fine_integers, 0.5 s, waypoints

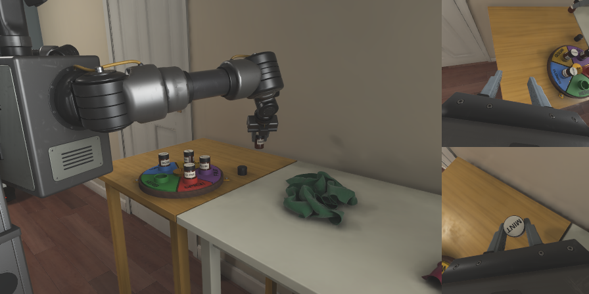R 784 -250 920, 53 36 -77, 57 -82 1, 37. L 529 253 1026, 53 -37 -77, -57 -82 0, 55. Camera -319 -765 1237, 81 51 -28, 53 -85 -2
78378,-24973,91957,-26517,-8316,-9680,3658,52870,25334,102628,26487,-8278,9622,5465

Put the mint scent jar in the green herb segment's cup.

60512,-17355,95347,-23096,-13390,-8329,3252,52909,25338,102608,26495,-8277,9619,5465
